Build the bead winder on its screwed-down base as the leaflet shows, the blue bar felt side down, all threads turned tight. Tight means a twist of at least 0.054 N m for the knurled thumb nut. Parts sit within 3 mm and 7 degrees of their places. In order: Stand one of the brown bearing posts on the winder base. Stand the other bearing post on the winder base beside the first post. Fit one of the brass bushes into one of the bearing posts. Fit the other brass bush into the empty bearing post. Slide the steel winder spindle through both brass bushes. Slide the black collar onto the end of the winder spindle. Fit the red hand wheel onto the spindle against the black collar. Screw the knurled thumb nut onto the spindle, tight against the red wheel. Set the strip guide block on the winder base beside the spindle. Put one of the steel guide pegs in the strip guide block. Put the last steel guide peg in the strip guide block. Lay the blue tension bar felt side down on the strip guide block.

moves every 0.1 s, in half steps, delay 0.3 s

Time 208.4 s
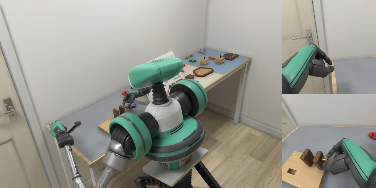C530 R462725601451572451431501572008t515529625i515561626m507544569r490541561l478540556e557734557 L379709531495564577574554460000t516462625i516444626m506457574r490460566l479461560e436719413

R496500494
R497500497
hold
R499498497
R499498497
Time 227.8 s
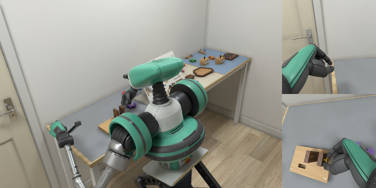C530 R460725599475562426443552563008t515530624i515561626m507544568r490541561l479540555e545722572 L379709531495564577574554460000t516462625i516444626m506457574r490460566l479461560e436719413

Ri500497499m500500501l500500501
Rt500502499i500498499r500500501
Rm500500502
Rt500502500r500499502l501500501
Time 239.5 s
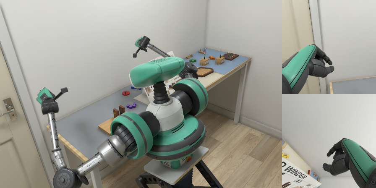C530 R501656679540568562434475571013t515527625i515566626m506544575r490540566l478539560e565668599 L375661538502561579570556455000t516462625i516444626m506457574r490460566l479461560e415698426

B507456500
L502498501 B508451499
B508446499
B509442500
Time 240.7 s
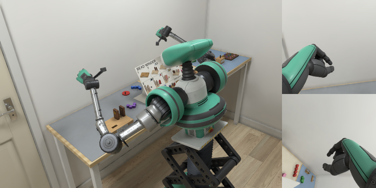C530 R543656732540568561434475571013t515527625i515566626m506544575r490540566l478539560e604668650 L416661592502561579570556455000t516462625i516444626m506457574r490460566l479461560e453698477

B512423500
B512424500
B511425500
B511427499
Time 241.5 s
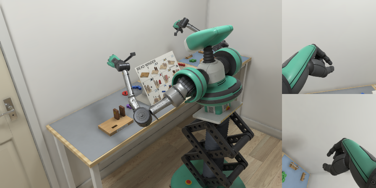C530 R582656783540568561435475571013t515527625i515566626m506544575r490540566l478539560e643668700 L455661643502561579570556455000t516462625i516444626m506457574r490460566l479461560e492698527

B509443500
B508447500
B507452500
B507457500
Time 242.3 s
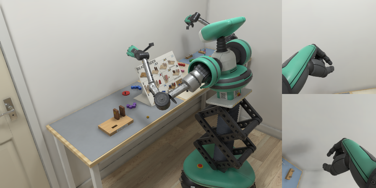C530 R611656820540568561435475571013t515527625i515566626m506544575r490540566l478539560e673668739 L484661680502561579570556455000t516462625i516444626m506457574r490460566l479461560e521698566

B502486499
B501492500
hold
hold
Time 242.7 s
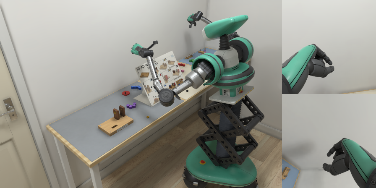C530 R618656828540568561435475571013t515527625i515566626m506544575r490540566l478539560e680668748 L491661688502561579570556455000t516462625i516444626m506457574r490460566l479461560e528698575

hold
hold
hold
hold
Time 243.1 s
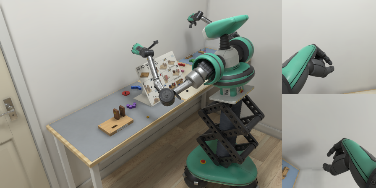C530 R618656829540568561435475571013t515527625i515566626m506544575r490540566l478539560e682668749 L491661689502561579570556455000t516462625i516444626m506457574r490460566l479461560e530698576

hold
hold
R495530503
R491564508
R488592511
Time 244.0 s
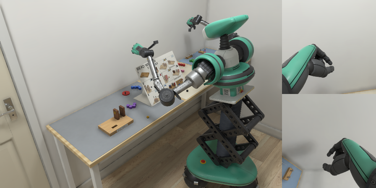C530 R616667830540568561435475571013t515527625i515566626m506544575r490540566l478539560e683672749 L491661689503561579570556455000t516462625i516444626m506457574r490460566l479461560e530698576

R484608511e499526496
R485606512
R484606511499498502500
R484604511
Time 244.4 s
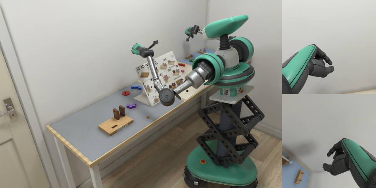C530 R613689833540568561435475571013t515527625i515566626m506544575r490540566l478539560e684679748 L491661689502561579570556455000t516462625i516444626m506457574r490460566l479461560e530698576

R486600510
R487582508
R492556506
R495526503500500500500
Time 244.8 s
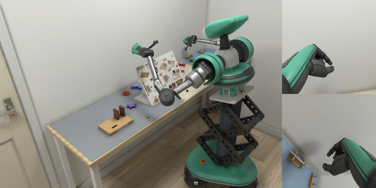C530 R610711835540568562434474571013t515527625i515566626m506544575r490540566l478539560e681686747 L491661689502561579570556455000t516462625i516444626m506457574r490460566l479461560e530698576

R500508500
hold
hold
hold
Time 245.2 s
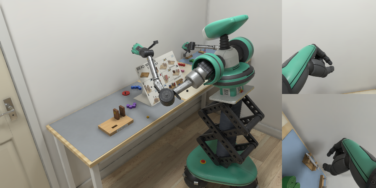C530 R608724837540568562434474571013t515527625i515566626m506544575r490540566l478539560e678691746 L491661689502561579570556455000t516462625i516444626m506457574r490460566l479461560e530698576

hold
R509522511
R519546525
R523560531
R523556531e491508497
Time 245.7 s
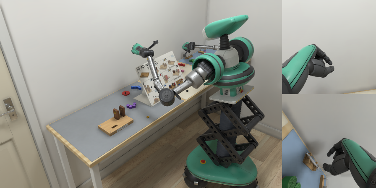C530 R608724837540568562434474571013t515527625i515566626m506544575r490540566l478539560e678691746 L491661689502561579570556455000t516462625i516444626m506457574r490460566l479461560e530698576

R518544523
R512530515
R504516506
hold
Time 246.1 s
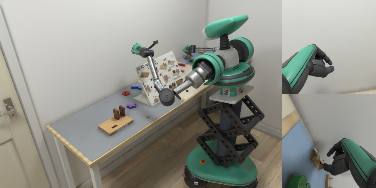C530 R612734843540568561434474571013t515527625i515566626m506544575r490540566l478539560e676693745 L491661689503561579570555455000t516462625i516444626m506457574r490460566l479461560e530698576

hold
hold
hold
hold
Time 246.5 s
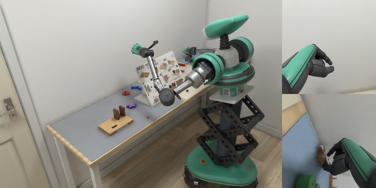C530 R614738845540568562434474571013t515527625i515566626m506544575r490540566l478539560e675694745 L491661689503561579570556455000t516462625i516444626m506457574r490460566l479461560e530698576

Rt500505500i500497500
Rt500507500i500494500
hold
Rt500506500i500494500
Rt500505500i501494500
Rt500505500i501494500
Rt500505500i501494500
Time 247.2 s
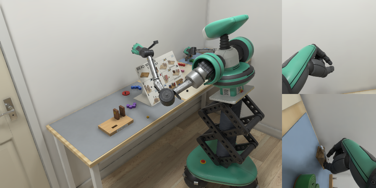C530 R614738845540568562434474571005t515533625i515562626m506543575r490540566l478539560e675694745 L491661689503561579570556455000t516462625i516444626m506457574r490460566l479461560e530698576

Rt500501499i500497499
Rt501508497i502490496m500500498r500500498l501500499
R500500500t502516494i503484493m500500497r500500497l501500497
Rt503521491i504480491m500500497
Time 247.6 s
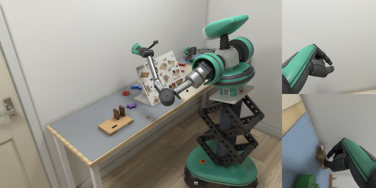C530 R613738845540568562434474571000t515537625i516557627m506543575r490540566l478539560e675694745 L491661689502561579570556455000t516462625i516444626m506457574r490460566l479461560e530698576

Rm500500497r500500497l501500497
Rm500500497r500500497l501501497
Rm500500497
Rt502519493m500500497r500500497l500500498
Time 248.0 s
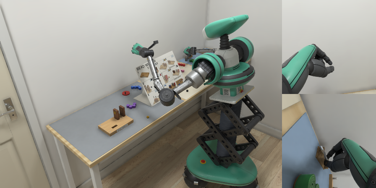C530 R614738845540568562434474571000t515538624i516555625m506544572r490540564l479539558e675694745 L491661689503561579570556455000t516462625i516444626m506457574r490460566l479461560e530698576

R501498498m500500497r500500497l500500498
R501488498
R500478500t503520492m500500497r500501497l500501498
R503464499
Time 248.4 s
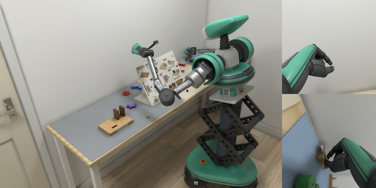C530 R613738845540568562434474571000t515538624i516555625m506544569r490540561l479540555e675694745 L491661689502561579570556455000t516462625i516444626m506457574r490460566l479461560e530698576

R504458495
R506460496m500501498r499501499l500501499
R504468495
R503482497501500498500
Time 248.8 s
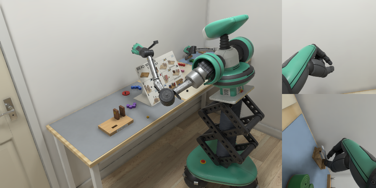C530 R613735844540568562434474571000t515538624i516555625m506544565r490541557l479540552e676693745 L491661689503561579570556455000t516462625i516444626m506457574r490460566l479461560e530698576

R501492498m500500499r500502499l500501499
hold
hold
R505468491499500502500
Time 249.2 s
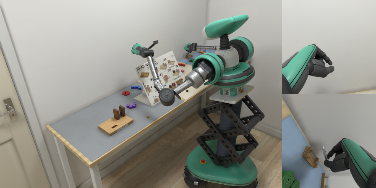C530 R614728843540568562434474571000t515538624i516555625m506545564r490541557l478541551e679691746 L491661689502561579570556455000t516462625i516444626m506457574r490460566l479461560e530698576

R509432480499500504500
R505404468494498511500
R493396460490496518500e537462504
R484390454488494523500
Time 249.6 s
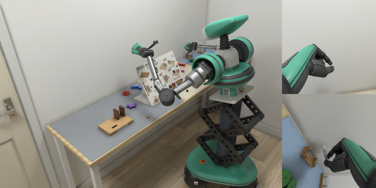C530 R615724842540568562434474571000t515538624i516555625m507545563r490543556l478542551e680690746 L491662689503561579570555455000t516462625i516444626m506457574r490460566l479461560e530698576

R480390453487494525500
R481390451485494525500
R482392452486494523500
R482392452487494525500
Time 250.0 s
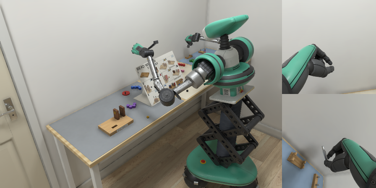C530 R613704834528576558436470571000t515538624i516555625m507545563r490543556l478542551e688683747 L491661689503561579570556455000t516462625i516444626m506457574r490460566l479461560e530698576

R479396451487494527500
R477398448483492530500e499472504
R476400446483490532500e499470504
R476404446483490532500
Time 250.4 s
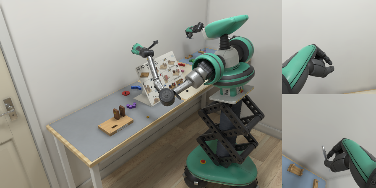C530 R608682824511585551438465571000t515538624i516555625m507545563r490543556l478542551e690678747 L491661689503561579570556455000t516462625i516444626m506457574r490460566l479461560e530698576

R474412445482490534500
R475422447482490534500
R477430450484490535500
R481440451484488535500
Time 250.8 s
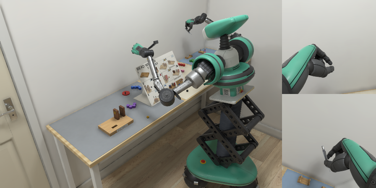C530 R602663812488590541442460571000t515538624i516555625m507545563r490543556l478542551e690673748 L491661689503561579570556455000t516462625i516444626m506457574r490460566l479461560e530698577

R483450450484488535500
R486466453484488535500
R486480455484486535500
R487506458486486535500
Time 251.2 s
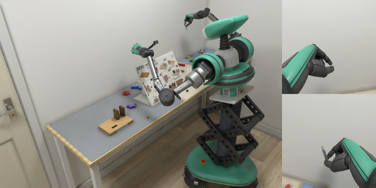C530 R596649801463588528447455572000t515538624i516555625m507545563r490543556l478542551e689671748 L491661689503561579570556455000t516462625i516444626m506457574r490460566l479461560e530698576

R488530460486486535500
R490556461486484535500e576518469
R491568463489484534500
R495564471491486527500
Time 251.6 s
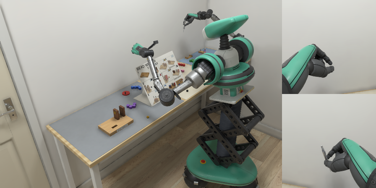C530 R591647791440578516453449572000t515538624i516555625m507545563r490543556l478542551e694674746 L491661689503561579570556455000t516462625i516444626m506457574r490460566l479461560e530698576

R494548479494490519500
R498524489
R499508496497498503500
hold
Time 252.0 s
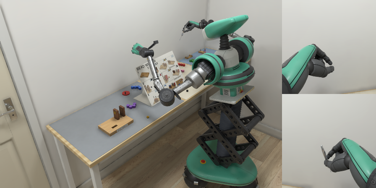C530 R589659785423564504457445572000t515538624i516555625m507545563r490543556l478542551e709677740 L491661689503561579570556455000t516462625i516444626m506457574r490460566l479461560e530698577

R500498500500500500500
hold
hold
R495472484509496503500
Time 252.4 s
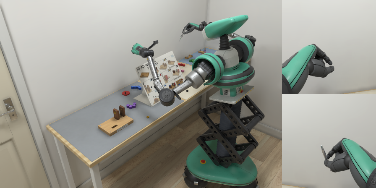C530 R589661784421562501458445572000t515538624i516555625m507545563r490543556l478542551e711676738 L491661689503561579570556455000t516462625i516444626m506457574r490460566l479461560e530698577

R492442468520492504500
R488416454527488507500
R486408449529486508500
R485406444531484508500
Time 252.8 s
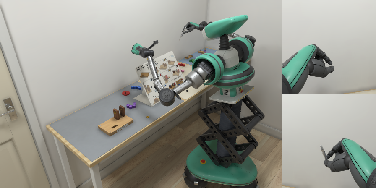C530 R588657782421561503458441569000t515538624i516555625m507545563r490543556l478542551e711676738 L491661689503561579570555455000t516462625i516444626m506457574r490460566l479461560e530698577

R484412442533484509500
R485424438533482509500
R486436436533480509500
R484450434530480510500
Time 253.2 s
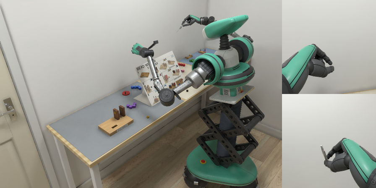C530 R585639771417556507455426550000t515538624i516555625m507545563r490543556l478542551e706677741 L491661689502561579570556455000t516462625i516444626m506457574r490460566l479461560e530698577

R485466432528478510500
R486480428529476508500
R486490428529476508500e491502503
R487500426527474507500
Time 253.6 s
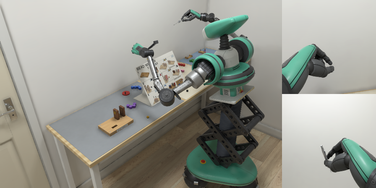C530 R581626758413549507454415526000t515538624i516555625m507545563r490543556l478542551e700677744 L491661689502561579570556455000t516462625i516444626m506457574r490460566l479461560e530698577

R489510427527474507500
R493520428525474506500
R495528427525472506500
R497536427525472506500
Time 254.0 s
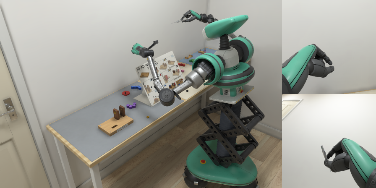C530 R578625742410544501456410499000t515538624i516555625m507545563r490543556l478542551e698678745 L491661689502561579570556455000t516462625i516444626m506457574r490460566l479461560e530698577

R499544428523470506500
R503552427524470504500
R505560428524470504500
R507566430522470503500
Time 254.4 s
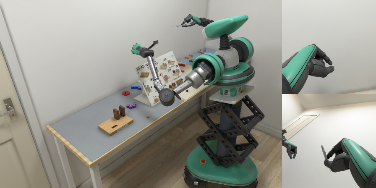C530 R577631727409541491462411475000t515538624i516555625m507545563r490543556l478542551e694685745 L491661689503561579570556455000t516462625i516444626m506457574r490460566l479461560e530698577

R508574433522470503500t504520492
R511580436522470503500e483562469
R512586441522470503500e490556467
R514592446521470501500e497552465
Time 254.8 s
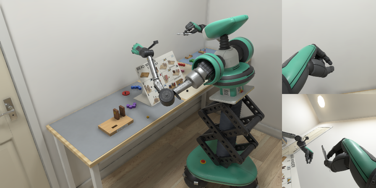C530 R578644711412541477473416454000t515538624i516555625m507545563r490543556l478542551e688698742 L491661689503561579570556455000t516462625i516444626m506457574r490460566l479461560e530698577

R514596452519472500500e502550463
R516598459517472499500e509544461
R517600463515474499500e513536462
R518600466515474499500e516530465
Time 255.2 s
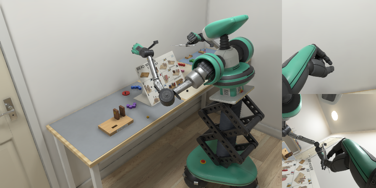C530 R581663698417544465486424437000t516538624i516555625m507545563r490543556l478542551e686711735 L491661689503561579570556455000t516462625i516444626m506457574r490460566l479461560e530698576

R518600466515476499500e517526470
R518600466515476501500e515520475
R518602466515476499500
R517598468515476499500
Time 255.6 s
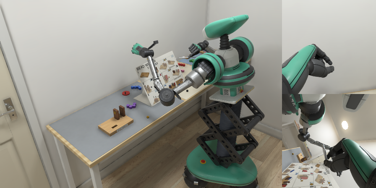C530 R585684690424547455500431428000t516538624i516555625m507545563r490543556l478542551e689719726 L491661689503561579570556455000t516462625i516444626m506457574r490460566l479461560e530698576

R517592468515476501500
R513574475513480500500
R510550482509486499500
R505526491
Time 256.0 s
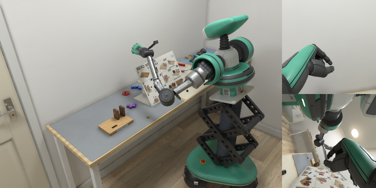C530 R589705683432552448513438422000t516538624i516555625m507545563r490543556l478542551e692723721 L491661689503561579570556455000t516462625i516444626m506457574r490460566l479461560e530698577

hold
hold
hold
Rt501520492
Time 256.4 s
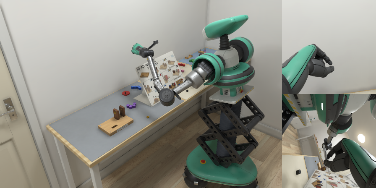C530 R591714680437555445519442421000t516538624i516555625m507545563r490543556l478542551e692725719 L491661689502561579570556455000t516462625i516444626m506457574r490460566l479461560e530698577

hold
B500502500
B499505500
B498510500
B498514500
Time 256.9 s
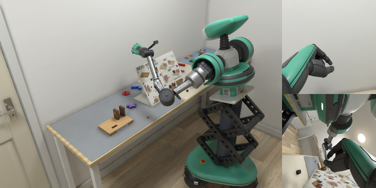C530 R591714680437555445519442421000t516538624i516555625m507545563r490543556l478542551e692725719 L491661689502561579570556455000t516462625i516444626m506457574r490460566l479461560e530698576

B497519500
B497522500
B496526500
B496530500
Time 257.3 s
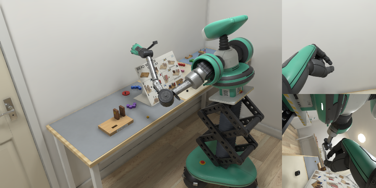C530 R589714677437555445519442421000t516538624i516555625m507545563r490543556l478542551e690725716 L489661686502561579570556455000t516462625i516444626m506457574r490460566l479461560e527698574

B495534499
B494537499
B493540500
B493544500
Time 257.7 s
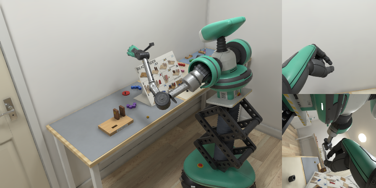C530 R582714669437555445519442421000t516538624i516555625m507545563r490543556l478542551e683725708 L483661678502561579570556455000t516462625i516444626m506457574r490460566l479461560e521698565

B493547500
B493549499
B492551500
B491554500
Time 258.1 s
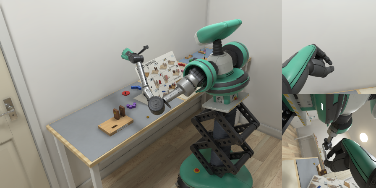C530 R572714656437555445519442421000t516538624i516555625m507545563r490543556l478542551e673725694 L472661665503561579570556455000t516462625i516444626m506457574r490460566l479461560e511698552

B491556500
B491558499
B491559499
B491560500
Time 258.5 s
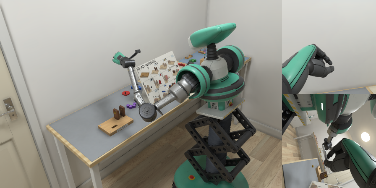C530 R559714639437555445519442421000t516538624i516555625m507545563r490543556l478542551e660725678 L459661648503561579570555455000t516462625i516444626m506457574r490460566l479461560e498698536

B491561500
B490562500
B490563499
B490563499
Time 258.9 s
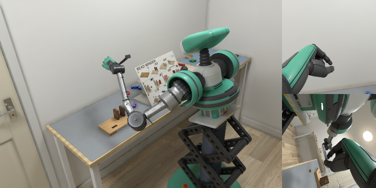C530 R544714619437555445519442421000t516538624i516555625m507545563r490543556l478542551e645725658 L444661629503561579570556455000t516462625i516444626m506457574r490460566l479461560e482698516

B491562500
B491561500
B491561500
B490560499
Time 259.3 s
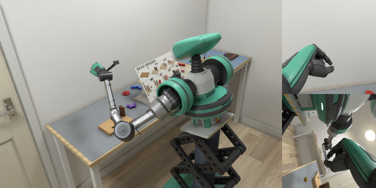C530 R528714599437555445519442421000t516538624i516555625m507545563r490543556l478542551e629725637 L428661608503561579570556454000t516462625i516444626m506457574r490460566l479461560e466698496

B491558500
B491556500
B492555500
B492553499
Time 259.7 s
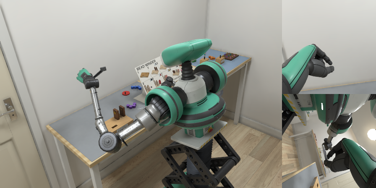C530 R512714579437555445518442421000t516538624i516555625m507545563r490543556l478542551e613725617 L412662589503561579570555454000t516462625i516444626m506457574r490460566l479461560e450698476

B492551499
B492548500
B493545500
B494541500
